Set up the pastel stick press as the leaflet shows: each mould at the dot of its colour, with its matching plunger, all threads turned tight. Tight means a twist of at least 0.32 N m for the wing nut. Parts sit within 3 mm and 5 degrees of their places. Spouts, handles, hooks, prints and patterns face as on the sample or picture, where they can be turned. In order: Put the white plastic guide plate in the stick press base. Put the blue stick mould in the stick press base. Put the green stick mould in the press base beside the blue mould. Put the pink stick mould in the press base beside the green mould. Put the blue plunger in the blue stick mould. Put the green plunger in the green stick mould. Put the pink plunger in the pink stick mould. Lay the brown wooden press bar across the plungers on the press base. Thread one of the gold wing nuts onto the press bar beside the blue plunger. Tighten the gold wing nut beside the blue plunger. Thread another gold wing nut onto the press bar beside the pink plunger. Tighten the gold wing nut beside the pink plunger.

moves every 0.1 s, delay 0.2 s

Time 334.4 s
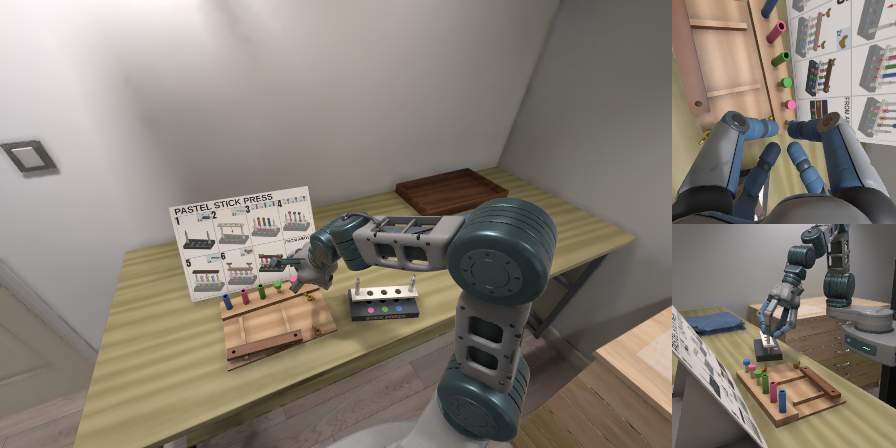C538 R471639377468585542555481581026t500476656i521500655m500521655r478500655e539551311

R443506498489495493500r499500500
R443506499488495490500
R445506499487496488500
R449505499487497487500
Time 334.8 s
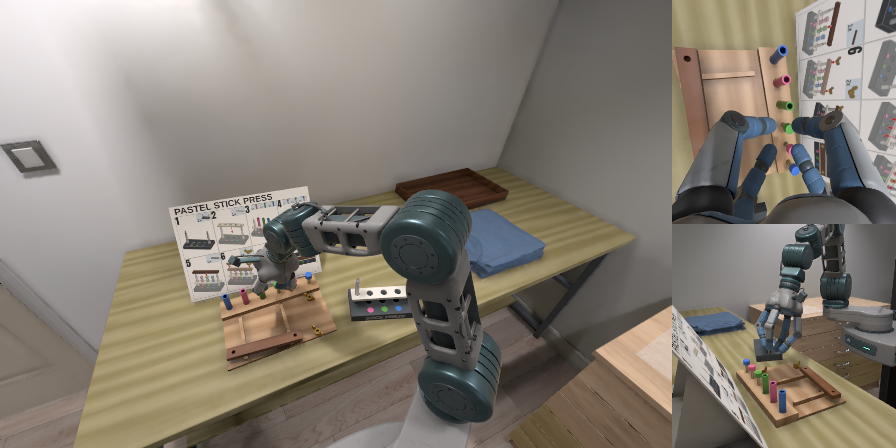C538 R447642376472592527548489587035t500473658i527500657m500527658r473500658e518557323

R452505499488497486500
R456506500489497486500
R462508499491497488500
R476511499495498492500
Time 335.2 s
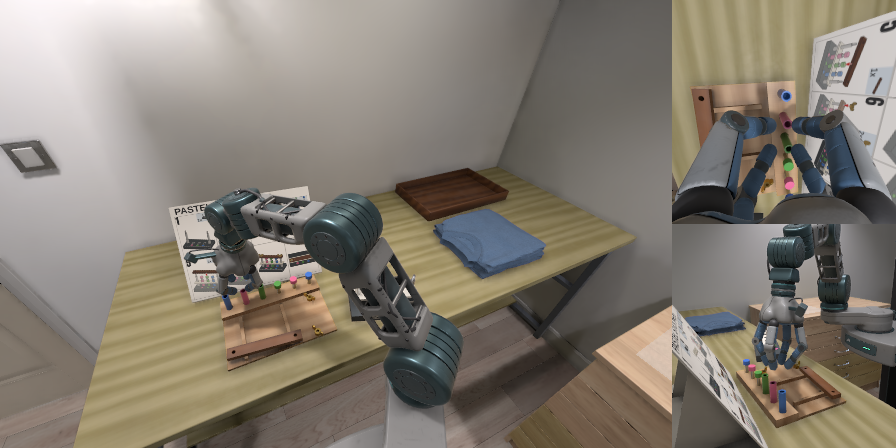C538 R427645375490599508542497591035t500473658i527500657m500527658r473500657e490568334

R489512499498498496500
R498508500
hold
hold
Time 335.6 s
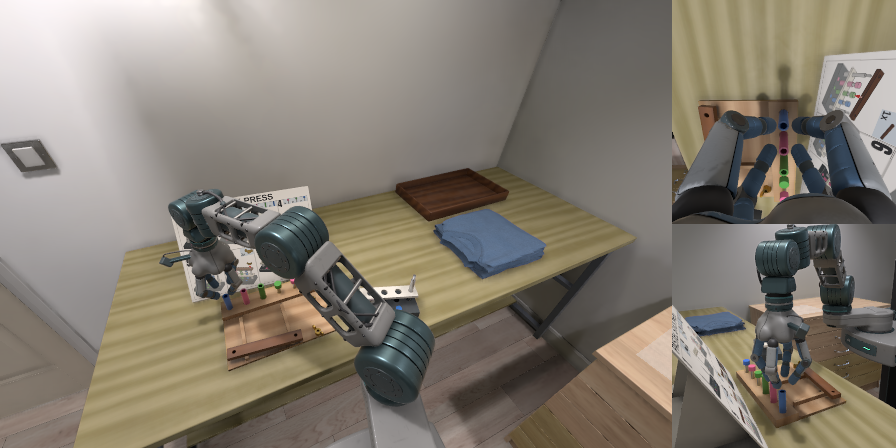C538 R418649375501600500539500592035t500473658i527500657m500527658r473500657e478574337

R500499500
hold
R500503500
R500508500
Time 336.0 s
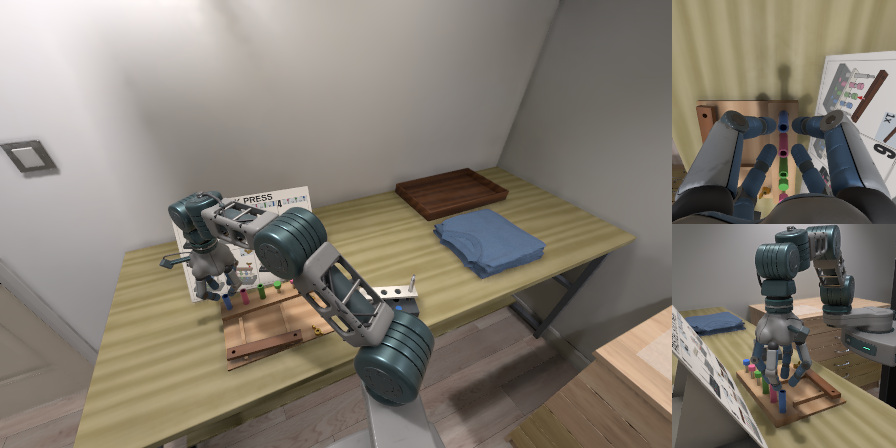C538 R418650375501600500539499592035t500473658i527500657m500527658r473500657e479574337

R500513500e500507502
R500515499
R500515499499500501500
R500513500
